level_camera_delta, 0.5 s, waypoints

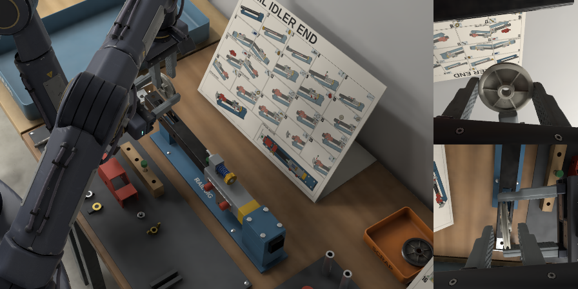R -111 1004 996, 0 100 0, -71 0 -70, 29. L -115 1035 992, 71 0 70, -69 -21 69, 64. Base. Camera 1206, 0 78 63, 100 0 0

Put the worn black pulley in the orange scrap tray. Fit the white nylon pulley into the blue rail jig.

R501500499500500500471 L500500500500500500490 B500500500
